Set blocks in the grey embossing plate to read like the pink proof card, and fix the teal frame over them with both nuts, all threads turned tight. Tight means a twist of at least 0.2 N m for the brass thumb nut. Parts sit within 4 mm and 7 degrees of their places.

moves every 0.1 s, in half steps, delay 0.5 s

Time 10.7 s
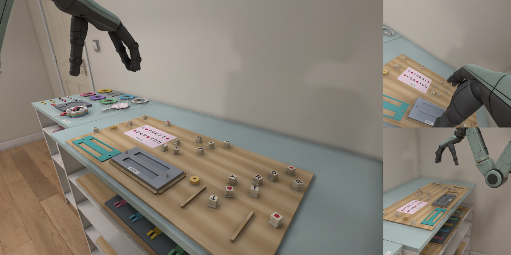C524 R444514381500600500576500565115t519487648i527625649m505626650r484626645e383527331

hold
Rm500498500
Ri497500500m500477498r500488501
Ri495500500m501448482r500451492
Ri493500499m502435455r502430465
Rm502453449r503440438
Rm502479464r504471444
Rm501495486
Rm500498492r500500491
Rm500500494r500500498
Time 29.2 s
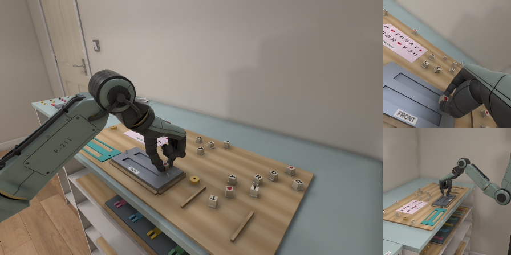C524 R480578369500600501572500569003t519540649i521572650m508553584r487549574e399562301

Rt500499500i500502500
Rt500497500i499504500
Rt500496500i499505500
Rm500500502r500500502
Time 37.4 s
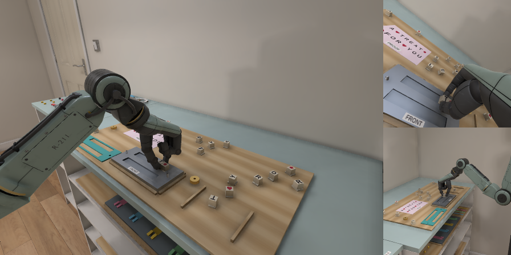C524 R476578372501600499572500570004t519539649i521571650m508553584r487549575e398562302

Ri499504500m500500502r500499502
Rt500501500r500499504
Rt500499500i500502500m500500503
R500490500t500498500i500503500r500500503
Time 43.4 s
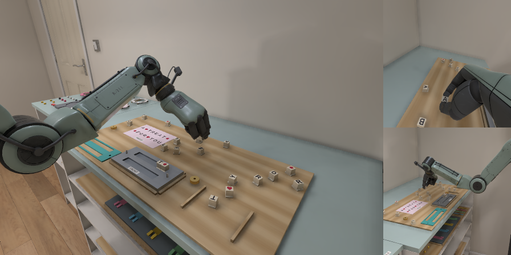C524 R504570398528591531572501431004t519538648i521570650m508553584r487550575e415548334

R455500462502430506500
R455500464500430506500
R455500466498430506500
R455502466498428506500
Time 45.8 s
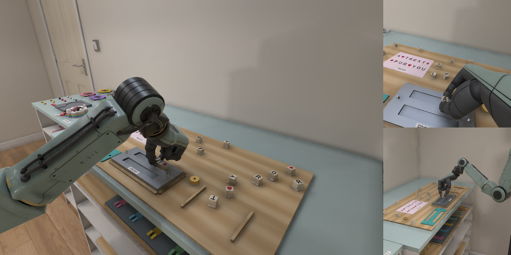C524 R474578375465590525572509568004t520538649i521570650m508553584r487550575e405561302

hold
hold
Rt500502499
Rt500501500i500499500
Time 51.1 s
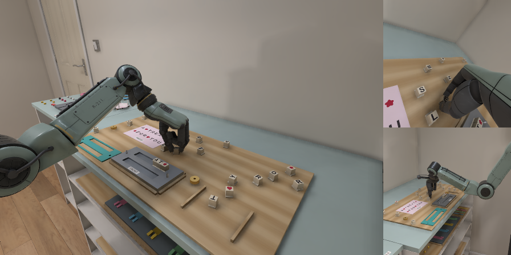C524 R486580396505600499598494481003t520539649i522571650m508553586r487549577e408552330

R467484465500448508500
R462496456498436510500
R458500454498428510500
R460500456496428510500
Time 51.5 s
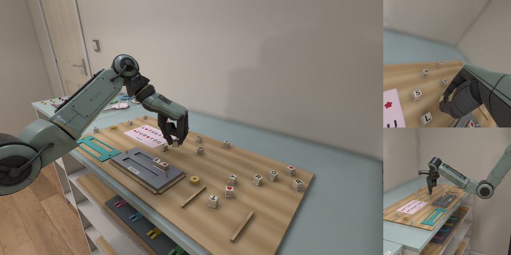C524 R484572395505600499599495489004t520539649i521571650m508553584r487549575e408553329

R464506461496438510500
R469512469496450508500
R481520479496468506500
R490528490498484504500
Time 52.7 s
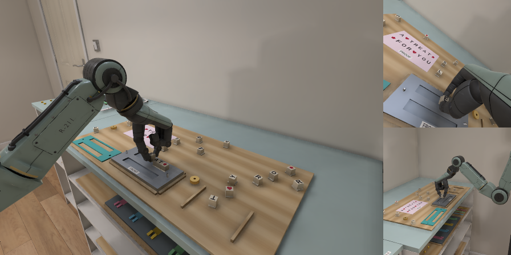C524 R469576379495600494571508570004t520539649i521571650m508553584r487549575e400561307

R504510498
R504506500
R504502502
R504502500504500496500
R500504496508500492500
R498504494510500490500
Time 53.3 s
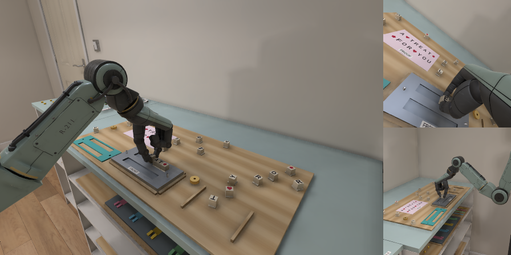C524 R469577378495600493571509570004t520539649i521571650m508553584r487549575e400561307

R498502494508500492500
hold
hold
hold
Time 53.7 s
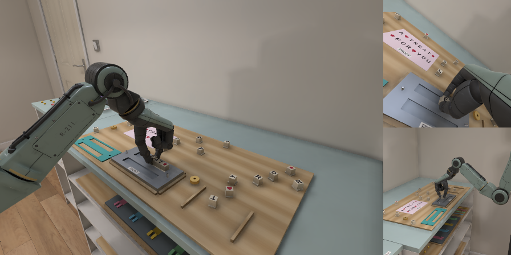C524 R470578378497600495571506570004t519539649i521571650m508553584r487549575e400561307

hold
hold
Ri500499500m500500499r500501499
Rt500501500r500500499
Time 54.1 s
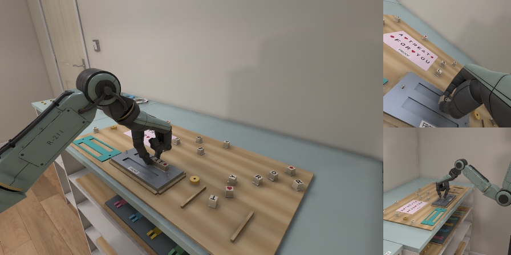C524 R469578378501600499571500571004t520539649i521571650m508553584r487549575e395562303

Rt500499500i500500499m500500501r500499500
Ri500500499m500500501r500499501
Rt500499500i500501500
Rt500499500i500502501
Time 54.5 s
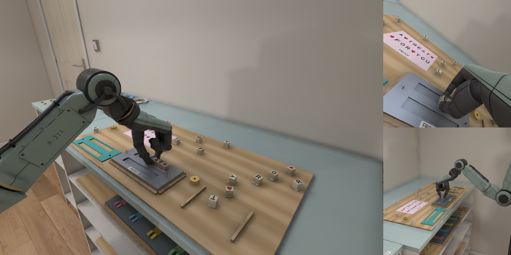C524 R470578378501600499571500571004t520539649i521571650m508553584r487549575e395562303

Rt500497500i499503501
Rt500496500i499504500
Rt500498500i499504500m500500502r500500502
Rr500500503
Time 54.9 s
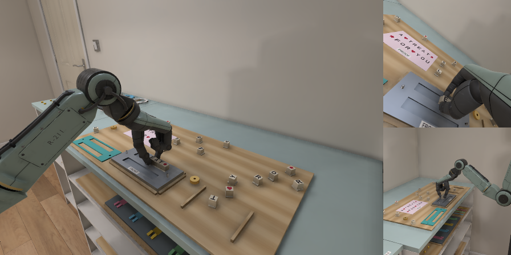C524 R470578378501600499571500571006t520537649i521572650m508553585r487548575e395562303

Rm499499504r500500503
Rm499500502r500500502
Rt500501500m500500502
R500492500t500499500i500502500m500500501r500500501
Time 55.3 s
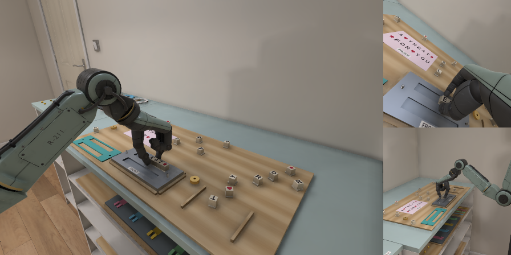C524 R470578378501600499571500571011t519534649i521575650m508553585r487548576e395562303

R502480500
R514470497500502500500m500500501
R528470489
R557480480502504500500
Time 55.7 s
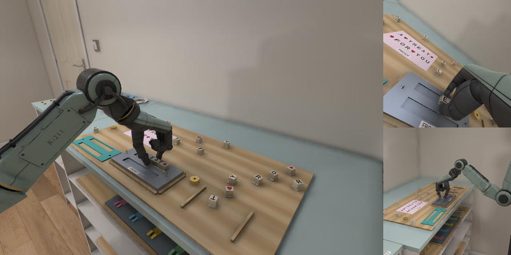C524 R470578378501600499571500571011t519534649i521577650m508553588r487548579e395562303

R583492473502508500500
R601498468502510498500
R609500464502510498500
R614500462502510496500
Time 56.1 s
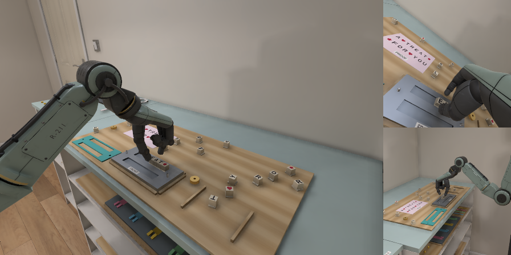C524 R473573377501600499572500570013t519533649i521578650m508553590r487548579e399561305

R614500462502510496500
R613500464500512496500
R613500464500512496500
R613500464502510496500
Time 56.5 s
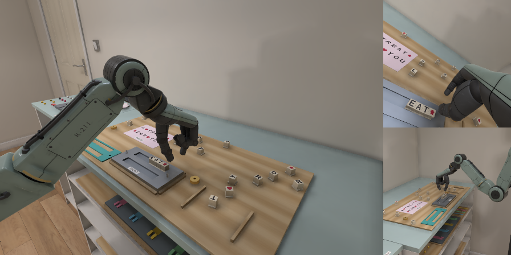C524 R494572370501600501576498565013t519533649i521579650m508553590r487548579e410558307

R607500464502510496500
R589508471502508496500
R567516479502506496500
R538518489
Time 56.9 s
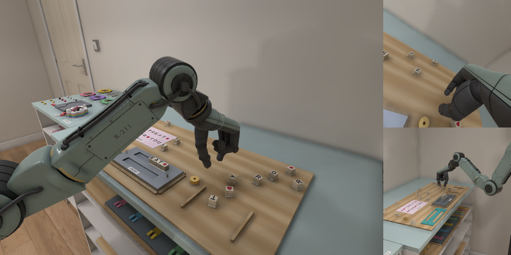C524 R519572362503600502581497559013t519533649i521579650m508553590r487548579e425553309

R514516497
R502510500
hold
hold
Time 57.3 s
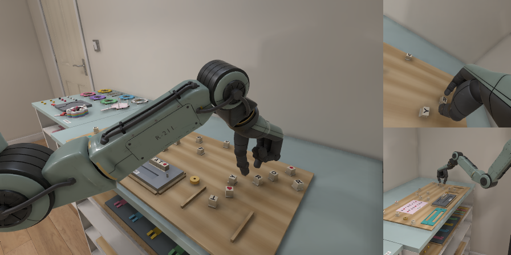C524 R540574355504600503584495554013t519533649i521579650m508553590r487548579e437546308

R500510506500502498500
R500520510
R500522508
R500518504
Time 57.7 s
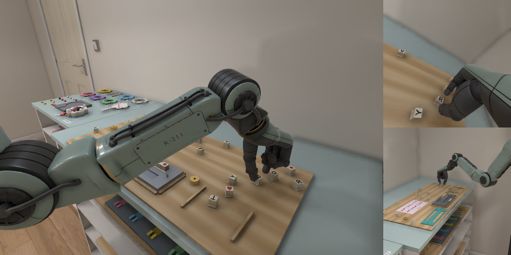C524 R542576355505600503584494553013t519533649i521579650m508553590r487548579e438546308

R500512502
R500508500t500504500i500497500
Rt500507500i500494500
Ri500494500
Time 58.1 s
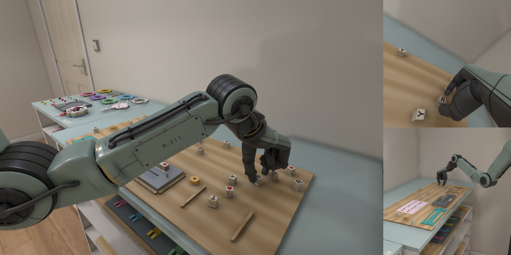C524 R542579356505600503585494553013t519533649i521579650m508553590r487548579e437546308

Rt500506500i501493500
Rt500506500i501493500
Rt500502499i500497499
R500498500t501504498i501496498m500500498r500501498
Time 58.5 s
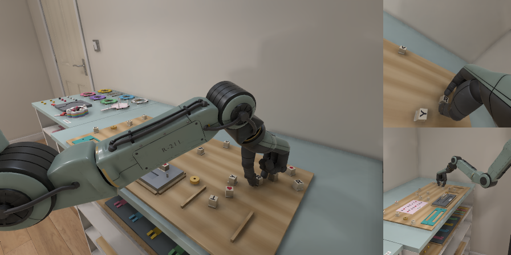C524 R542581356505600503585494553009t519537649i521576651m508553590r487548579e436546308

R500490500m500500496r500500497
R500476500r500500497
R494462502t500504499m500500496r500500497
R484452505498498502500
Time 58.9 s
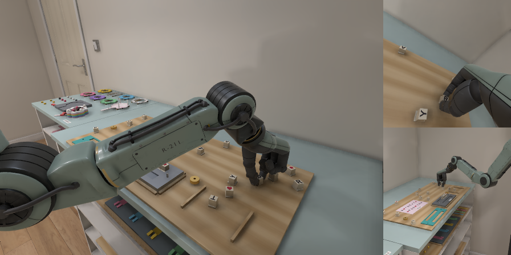C524 R542581356506600503585493553003t519540650i521572651m508553590r487548579e436546308

R457462514
R431474523498494504500
R405490532496492506500
R388496538496490506500
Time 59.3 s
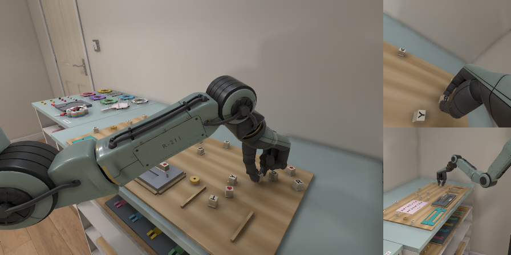C524 R541576357506600504585493552003t520540649i522572650m508553586r487548576e437546309

R382500539496490506500
R382502539496490506500
R380502539496488508500
R380502541496488508500
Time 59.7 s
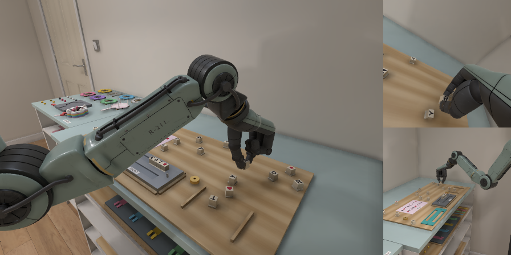C524 R527570361503600502583496556003t519540649i522572650m508553584r487549575e430550310

R380502541496490506500
R380502539496490506500
R391502536496490508500
R405506532496492506500
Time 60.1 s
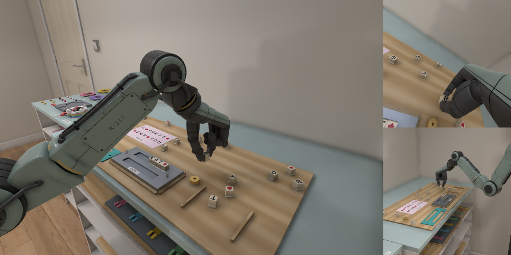C524 R501570370500600499578501562003t519540649i522572650m508553584r487549575e416556310

R435518523496494504500
R461530513498496504500
R484528505
R496520502
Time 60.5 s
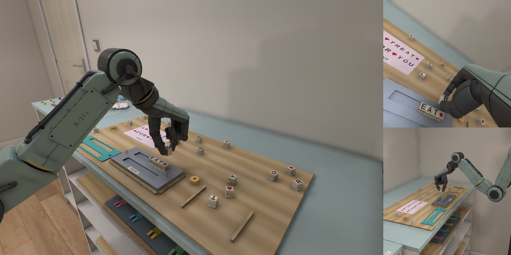C524 R475570378497600495573505568003t519540649i522572650m508553584r487549575e405559310

R500510500
hold
hold
R500504498502500498500
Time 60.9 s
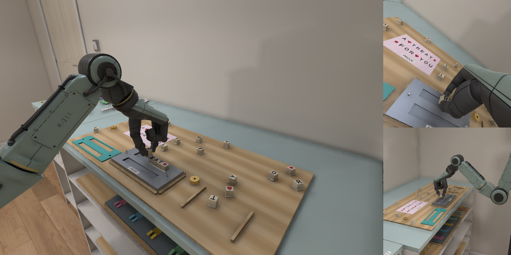C524 R465575381495600493571508570003t519540649i522572650m508553584r487549575e399561308

R500508496502502496500
R502506498
R504504502502500498500
R502504500504500496500
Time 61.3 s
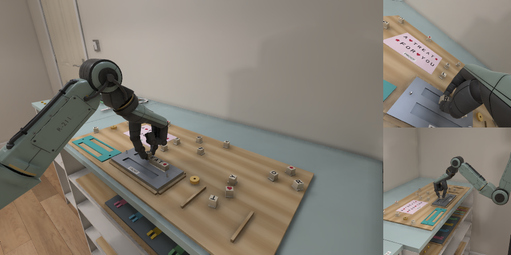C524 R465576382495600494571508570003t519540649i522572650m508553584r487549575e399561308

R500506494508500494500t502504499i500497499r500501499
R498504494510500492500
R498504494508500492500
hold
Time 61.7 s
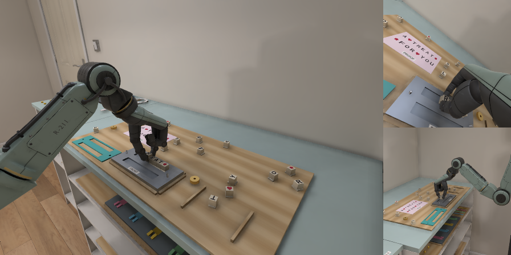C524 R466577381497600495572505569003t519540649i522572650m508553584r487549575e398561306

hold
hold
Rt500503500i500498500
Rt500501500i500499500
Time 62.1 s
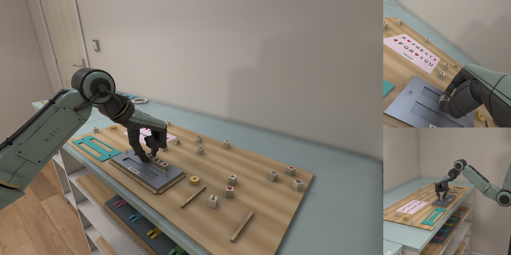C524 R466578381502600501572498569003t520540649i521571650m508553584r487550574e393563302

Rt500499500i500501500
hold
Rt500499500
Rt500499500i500501500
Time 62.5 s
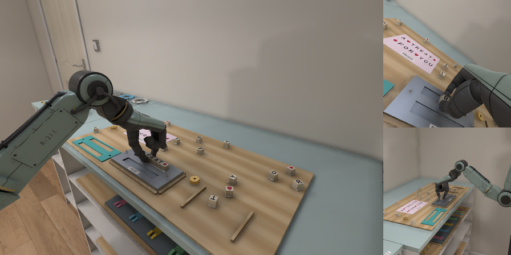C524 R466578380503600501572497569003t520540649i521572650m508553584r487550574e393563301

Rt500497500i499503500
Rt500495500i499504500
Rt500497500
Ri500502500
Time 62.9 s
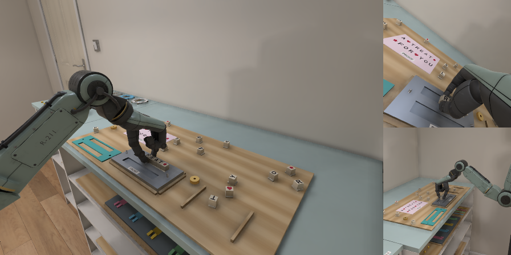C524 R466578381503600501572497569005t520539649i521573650m508553584r487550574e393563301

R500498500
R500490500t500498500i500503500m500500502r500499502
R502480498500502500500m500500503r500499504
R510472488500510500500r500499504
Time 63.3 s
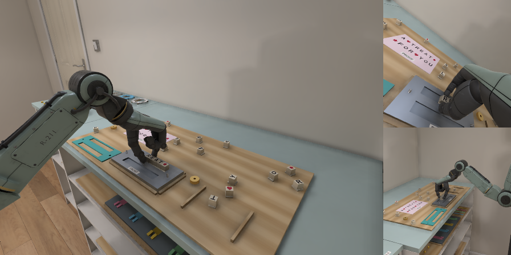C524 R466578380503600501572497569011t520535649i521576650m508553584r487550574e393563301

R523470477500520500500m500500503r500500503
R544480458500536500500r500500502
R562492440500552500500m500500502
R573498427500564498500
R579500419500570498500
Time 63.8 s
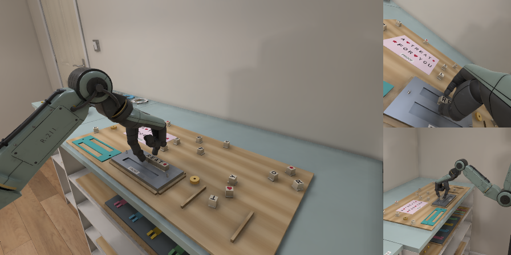C524 R466575380503600501573497568013t520533649i521579650m508553586r487549577e394562303

R583500415500572498500
R583500417498572498500
R583502419498570496500
R579502423498568496500
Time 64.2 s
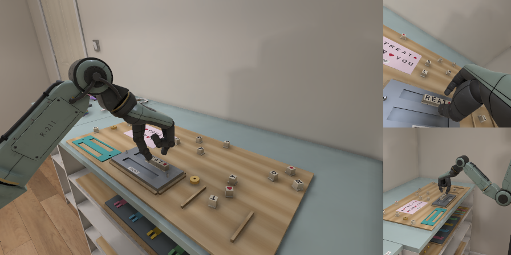C524 R477572369503600501591497542014t520533649i521579650m508553589r487549579e397562303

R563510436498556498500
R546516452496540498500
R527518473496522498500
R512514490498510498500
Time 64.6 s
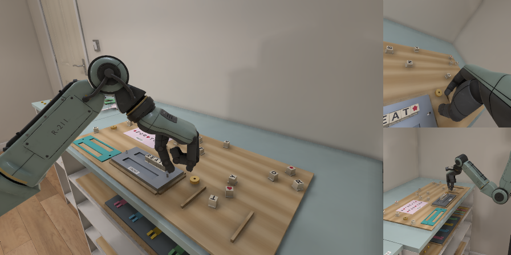C524 R495572351504600500599496488014t520533649i521579650m508553589r487549579e405560307

R502510498
hold
hold
hold
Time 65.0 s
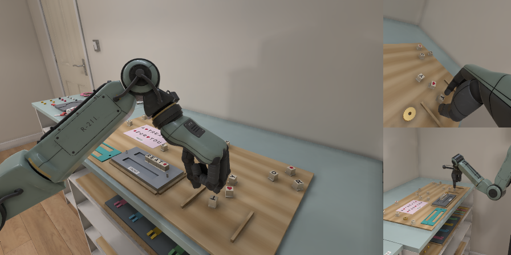C524 R508574338505600498588495453014t520533649i521579650m508553589r487549579e412558309

R504510500
R508520502
R506520502
R504516502
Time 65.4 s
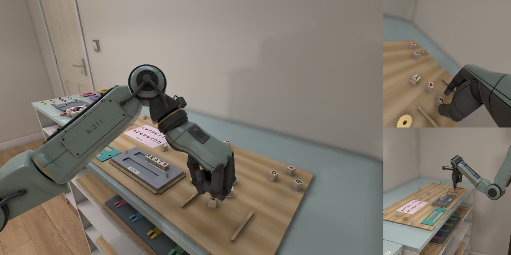C524 R509576337505600497587494451014t520533649i521579650m508553589r487549579e412558309

R502512500
R502508500t500503500i500498500
Rt499506500i500494500
R500500500
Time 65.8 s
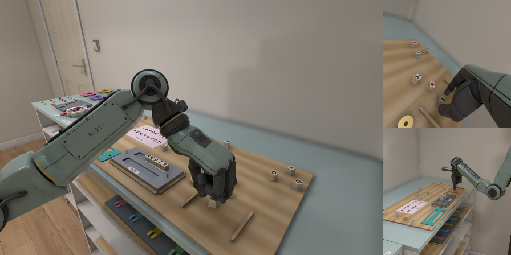C524 R510579338505600497587494451014t520533649i521579650m508553589r487549579e412558309

Rt500505500i501494500
Rt500505500i501494500
Rt500501500i500498500
Rt500504499i500496499m500500499r500500499
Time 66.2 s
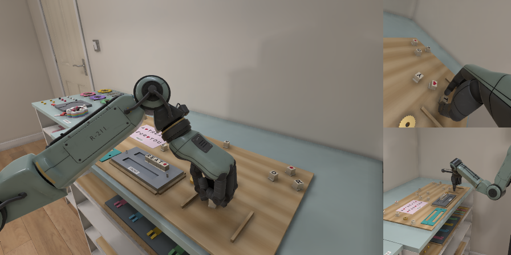C524 R510581338505600497587494451011t520535649i521577650m508553589r487549579e411558309

Rm500500497r500500497
Rt501507498i501494498m500500496
R500496500t501506499m500500496r500500497
R500494500500496500500
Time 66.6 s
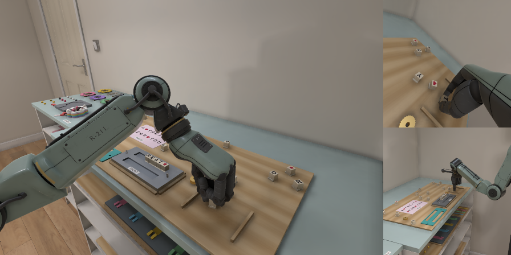C524 R510581338505600497587494451005t519539649i521573651m508553589r487549579e411558308

R500494500500484500500
R500498500500470500500
R500498500500454500500
R500500498500440500500i501495499m500500499r500501499
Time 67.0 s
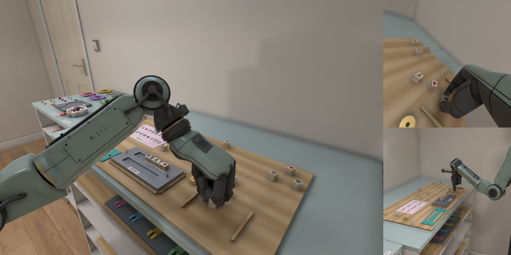C524 R510581338505600497587494451004t519539649i521572650m508553585r487549576e411558309

R500500498502434500500
R500500498502432500500
R502500500502432500500
R500500500500432500500
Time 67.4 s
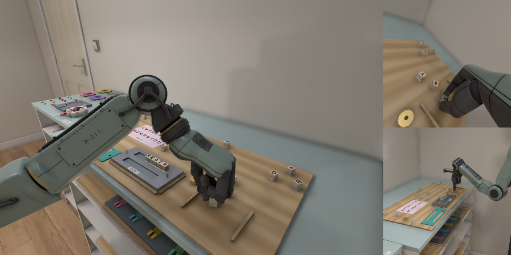C524 R510580338505600498596494471004t519539649i521572650m508553584r487549575e408559305

R500500498500438500500
R502500498502444500500
R502500500502458500500
R500502500502474500500
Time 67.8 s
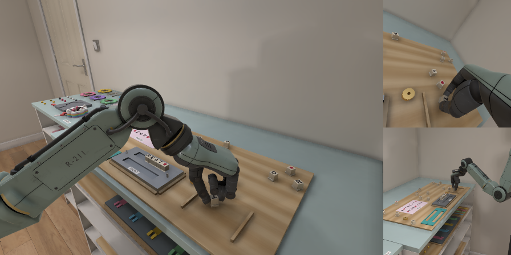C524 R510580338505600501597495522004t519539649i521572651m508553583r487550574e406561299

R500506500502488500500
R500506500500496502500
R500504500t500503499i500498499
R500502500500500500500t500499500i500501500
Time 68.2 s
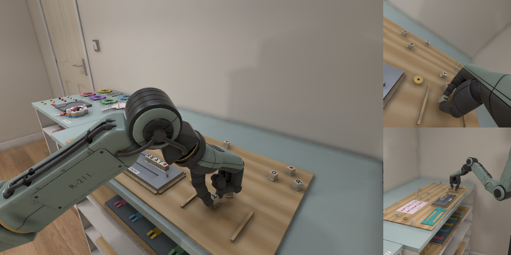C524 R511580338505600503580494560004t519539649i521572651m508553583r487550574e410560297

hold
Rt500499500
Rt500499500i500501500
Rt500498500i500502500
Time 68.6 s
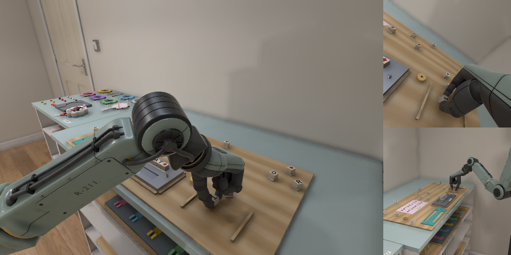C524 R511581338504600504576495565004t519540649i521573651m508553583r487550574e411559296

Rt500495500i499506500m500500501r500500501
Rt501493499i499507499m500500503r500499503
Rt500495499m500499504r500499504
Ri499502500m500499504
Rm499500503r500500502
hold
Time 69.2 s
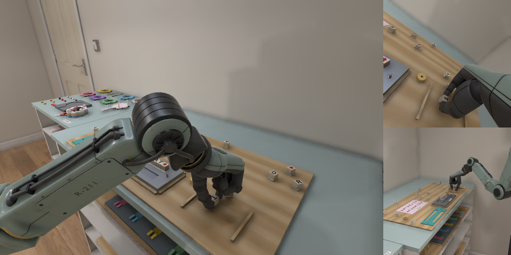C524 R511581338504600504576494565008t519537649i521575651m508553583r487550574e411559296

R500498500500512500500r500500501
R500496500500530500500m500500501
R498498500500546500500
R498500500500558500500
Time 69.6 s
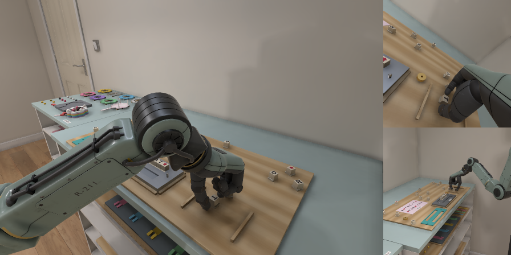C524 R511581338504600504576494565016t519531648i520581650m508552588r487549578e411559296

R500500500500566500500
R500500500498568500500
R500500500498566500500
R500500502498568500500
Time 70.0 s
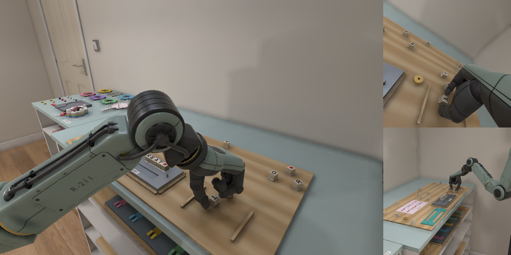C524 R511581338505600503588495548016t519531648i520581651m508552589r487549579e408560297

R500500502498570500500
R500500502498574500500
R500500502498578500500
R500498502498570500500
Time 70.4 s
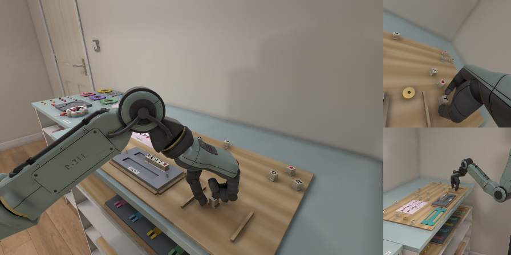C524 R511581338505600501600495498016t519531648i520581651m508552589r487549579e406560301

R500500500500554502500
R498500500500534502500
hold
hold
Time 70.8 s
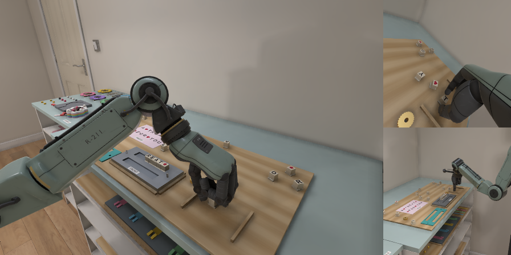C524 R510581338505600497583494445016t519531648i520581651m508552589r487549579e412557310

hold
hold
R502502500
R502504500500496500500t500501500i500496499
